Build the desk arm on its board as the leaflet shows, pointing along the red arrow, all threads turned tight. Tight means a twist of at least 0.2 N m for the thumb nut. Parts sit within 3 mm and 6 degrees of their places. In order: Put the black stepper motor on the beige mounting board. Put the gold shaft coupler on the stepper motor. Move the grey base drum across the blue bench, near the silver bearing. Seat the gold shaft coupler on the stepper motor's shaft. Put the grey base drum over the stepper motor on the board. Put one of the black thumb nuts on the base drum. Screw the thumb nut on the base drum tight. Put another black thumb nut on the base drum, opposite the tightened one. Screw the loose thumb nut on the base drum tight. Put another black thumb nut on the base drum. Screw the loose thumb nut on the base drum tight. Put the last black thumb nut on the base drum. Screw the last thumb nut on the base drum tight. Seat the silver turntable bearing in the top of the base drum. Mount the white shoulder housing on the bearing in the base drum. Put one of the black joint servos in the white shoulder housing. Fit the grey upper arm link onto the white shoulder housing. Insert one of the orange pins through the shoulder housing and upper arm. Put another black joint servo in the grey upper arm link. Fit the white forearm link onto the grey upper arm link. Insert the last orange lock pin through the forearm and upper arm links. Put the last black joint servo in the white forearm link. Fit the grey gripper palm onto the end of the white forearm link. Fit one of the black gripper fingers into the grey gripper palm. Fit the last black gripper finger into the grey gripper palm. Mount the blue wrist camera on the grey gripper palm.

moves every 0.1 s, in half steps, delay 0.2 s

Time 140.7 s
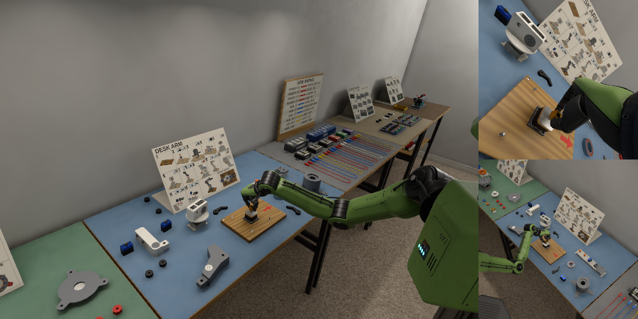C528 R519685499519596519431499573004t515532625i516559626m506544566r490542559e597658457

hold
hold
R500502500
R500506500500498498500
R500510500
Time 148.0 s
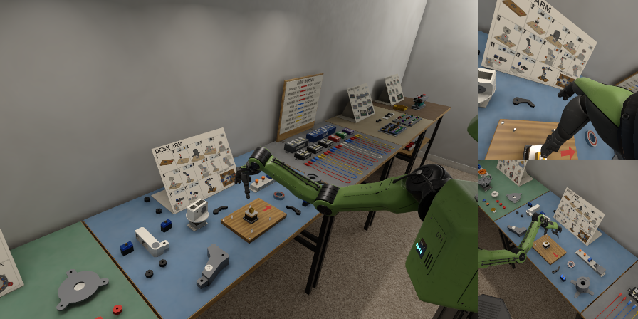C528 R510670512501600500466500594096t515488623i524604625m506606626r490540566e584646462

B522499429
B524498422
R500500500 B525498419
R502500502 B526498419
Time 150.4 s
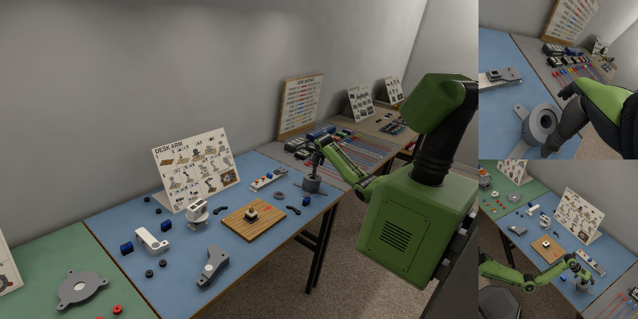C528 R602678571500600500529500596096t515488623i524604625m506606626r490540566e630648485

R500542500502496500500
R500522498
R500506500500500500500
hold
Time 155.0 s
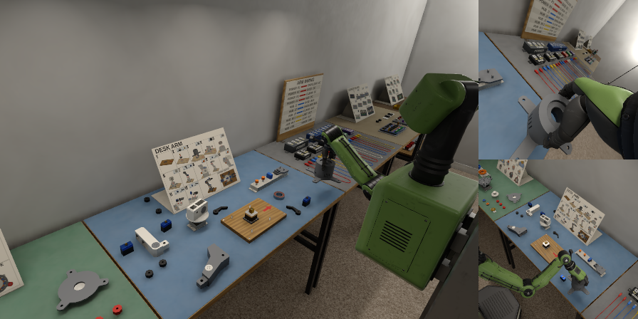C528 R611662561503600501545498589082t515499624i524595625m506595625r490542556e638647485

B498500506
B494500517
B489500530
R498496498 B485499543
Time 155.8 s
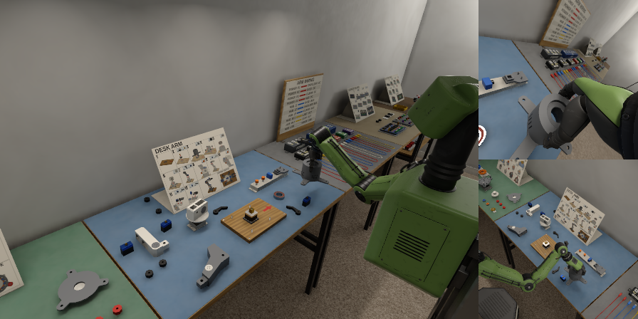C528 R590662555502600501532498595082t515499624i524595625m506595625r490542556e629647483

B471498580
Rt503537497i497479500r500501499 B470498581
R500498498 B470498582
B472498580
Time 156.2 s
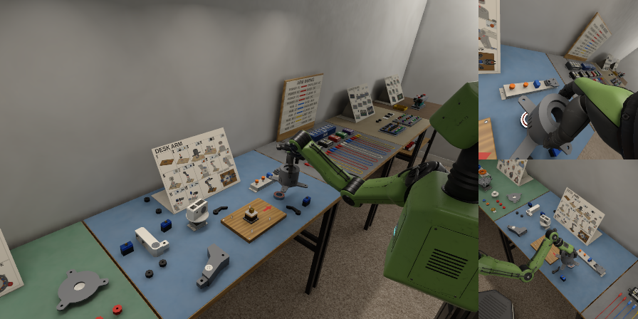C528 R560662539502600501511499599082t515499624i524595625m506595625r490542556e614647478

B474498575
B476498569
B478498560
Rt500537498i498480501 B482499549
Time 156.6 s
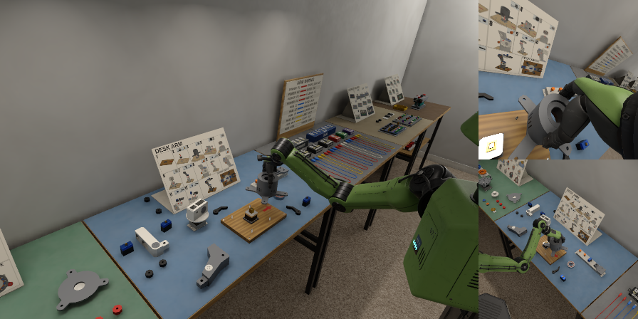C528 R533662516502600502488498599082t517498624i523595625m506595625r490543555e600647468

R502498502 B486499536
B491499525
B495499513
R500500502
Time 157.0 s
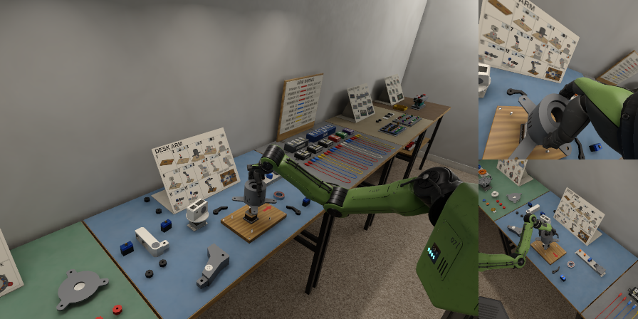C528 R521662500501600502475498597082t516498624i523595625m506595625r490543555e592647460

hold
hold
R500498498
hold
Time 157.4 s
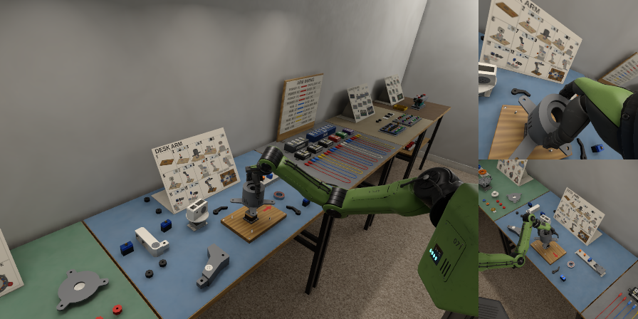C528 R520662499502600502474498597082t516498624i523595625m506595625r490543555e591647459

Rt500537498i499480501
hold
hold
R500524498500498500500
R498550498
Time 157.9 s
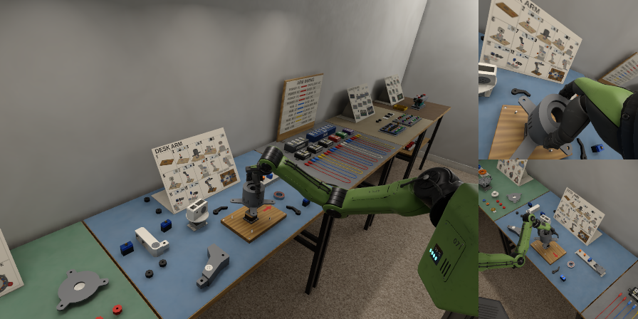C528 R520662499502600502474498597082t515498624i524595625m506595625r490543555e591647459

R500566500500498500500
R500564502
R502556500
R500542498498500502500
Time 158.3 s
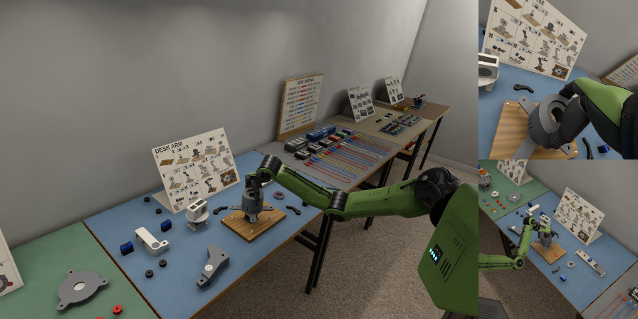C528 R520672499502600502473498596082t515498624i524595625m506595625r490543555e593650458

R500522498
hold
hold
hold
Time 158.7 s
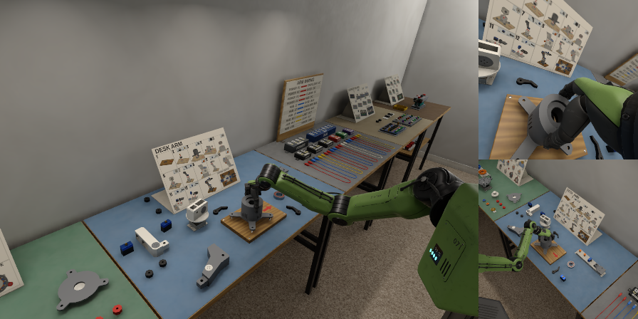C528 R520680499501600501473499596082t515498624i524595625m506595625r490543555e596653456

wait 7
R502498500500500500500
R502500500
R502500500500502502500
R500502500
R500502500
R500504500
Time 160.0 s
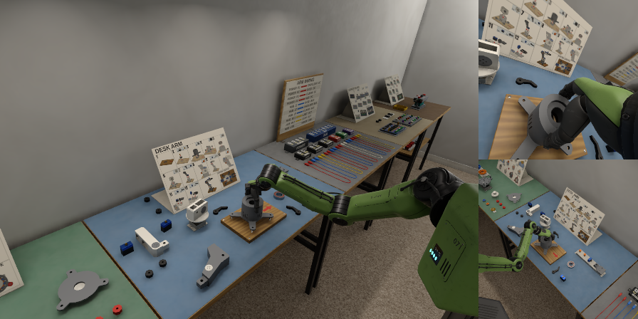C528 R520680499501600501473499596082t515498624i524595625m506595625r490543555e596653457

R500504500
R500504500t502538498i497480501
R500504498
R500506498
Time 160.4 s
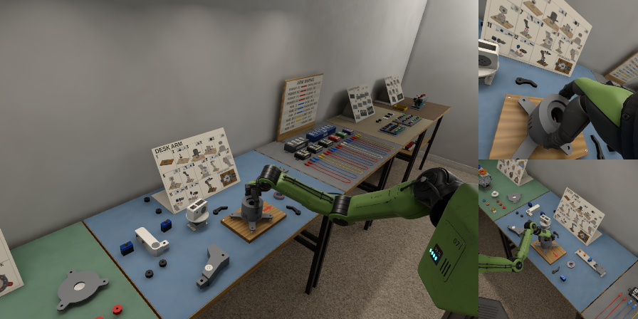C528 R520681499500600501474499597082t515498624i524595625m506595625r490543555e596653457

R500506500
R500508500
R500508500
R502508500500500500500
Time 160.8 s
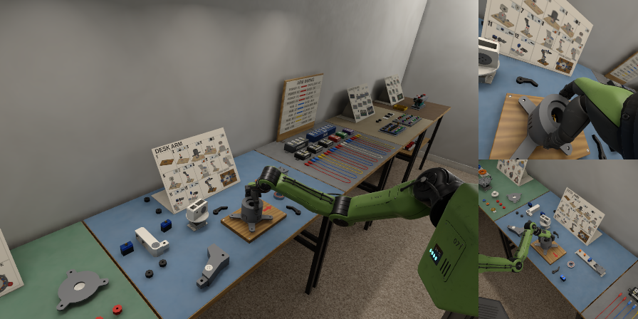C528 R520682499500600501474499596082t515498624i523595625m506595625r490543555e596654456

R502508500
R502508500
R500506500
hold
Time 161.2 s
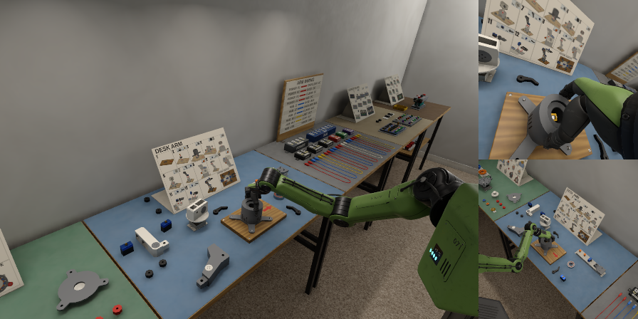C528 R520684499500600501474499596082t515498624i523595625m506595625r490543555e597654456

hold
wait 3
R500500500 B500500500
hold
hold
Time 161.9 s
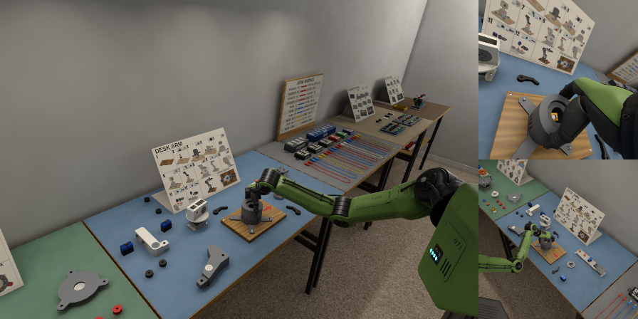C528 R520685499500600501473499596082t514498624i523595625m505595625r490543555e597654456

hold
R500500500500500500500t501523501i499488501m501488500
Rt500504500i500498500m500498500
Rt500499500i500501500m500501500
Rt500498500i500503500m500503500
Rt500497500i500503500m500503500
Rt500495500i500506500m500506500r500499502
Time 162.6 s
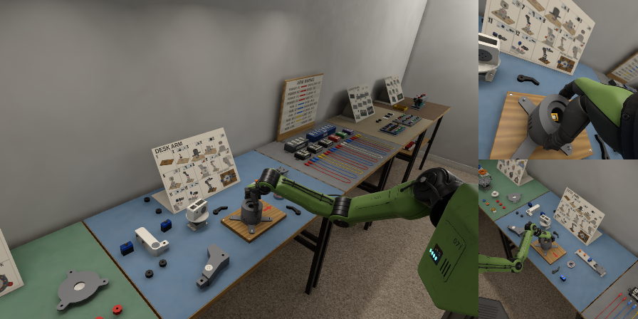C528 R520685499500600501473499596086t514496624i523597625m505596625r490543555e597654456

Rt500494500i500504500m500506500r500499505
Rt501496500i500503500m501505500r500499506
Rt501499500r500499505
Rr500499505
R500496500r500499504
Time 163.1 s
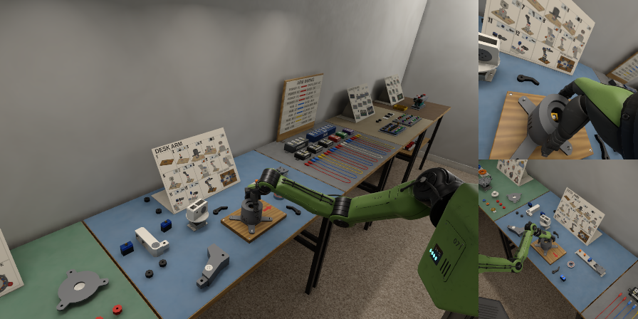C528 R520685499500600501473499596096t514489623i523603625m505603625r490542559e597654456

R500486500500502500500t500502500i500499500m500499500r500499503
R500474500t500501500m500499500r500499502
R498470500m500499500
R498470500500502500500i500501500m500501500
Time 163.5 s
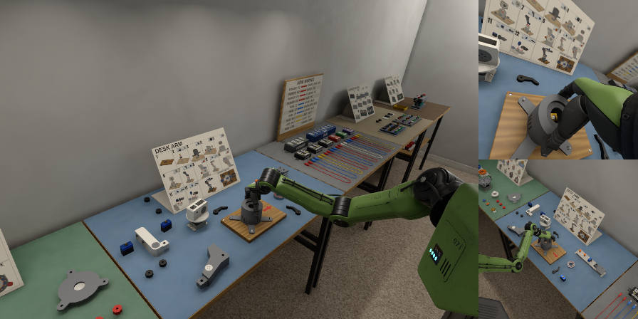C528 R520684499500600501474499597096t515490624i523603625m506604625r490541565e597654456

R500472500m500501500
R500476500
R500486500
R500494500500500500500
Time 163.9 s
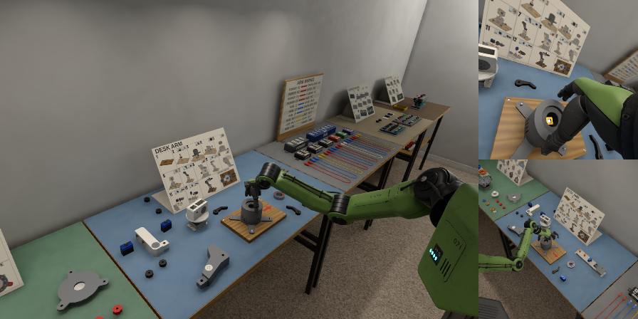C528 R520678499500600501475499597096t515490624i523604625m506604625r490540566e595652457

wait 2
Rm500499500
Rt500499500i498501500m499487499
Rt500498500i495501499m498461489
Ri493502499m499445466
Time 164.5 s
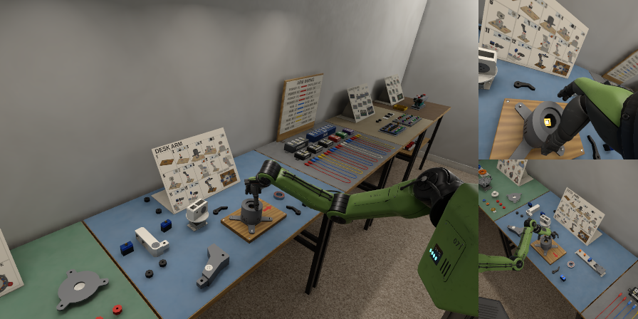C528 R520676499500600501475499597096t515490624i523604625m506604625r490540566e595652457

Rt500499500i494503499m501455453
Rt500499500m502478461
Rm501495481
Rm500499494
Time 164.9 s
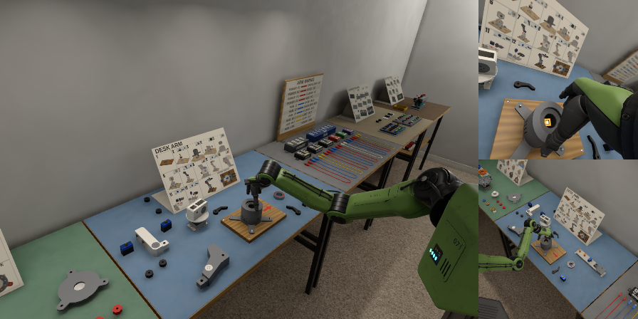C528 R520676499500600501475499597075t515489623i518603625m505555604r490540566e595652457

hold
Rm500500499
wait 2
R489498491502488498500t500506502i500490502
R475496482502476496500t500514502i500482502
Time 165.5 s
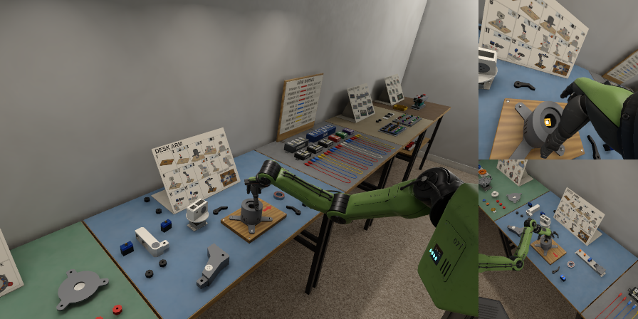C528 R520676499500600501475499597072t515488623i515606624m506543574r490540566e595652457

R464502473504468496500t500513501
R460510471504466496500t500511500i500488500
R458516467504462496500t500508499i500489500
R458516463506462494500t500511500i500489500
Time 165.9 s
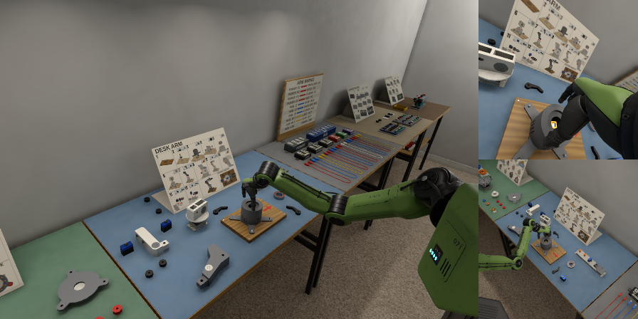C528 R514676496502600503459498591050t515501625i516589626m506543574r490540566e593652455

R459516455504462494500t500512500i500495500
R461512447505464492500t500511500i500495500
R462510439503464492500t500506500i500492499m500500499r500500499
R463510431503464490500t500499500i500497500m500501500r500501500
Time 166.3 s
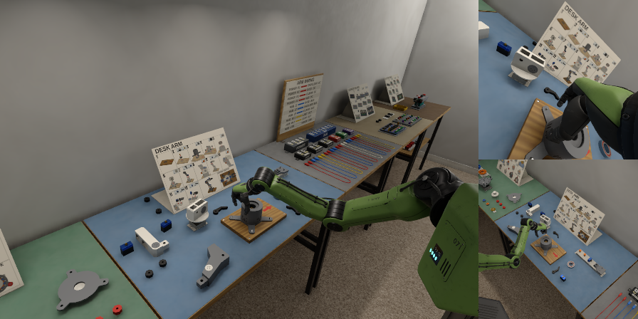C528 R506679488505600508437497577033t515513625i516578626m506543574r490540566e589654450

R463512427503462490500t500502500i500496500m500500501
R465514427503462492500t501514498i501488498m500500498r500500498
R465516425502464494500t500503500i499501500m500499500r500499500
R465518425504464496500
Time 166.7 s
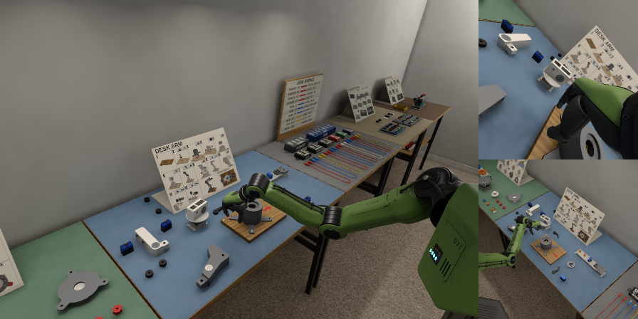C528 R500681476508599511420500560028t515515625i516574625m506544574r490541566e584656443

R465518423504462498500m500500501
R467518424506462500500
R471516428506466500500i500501500
R476514436504470502500
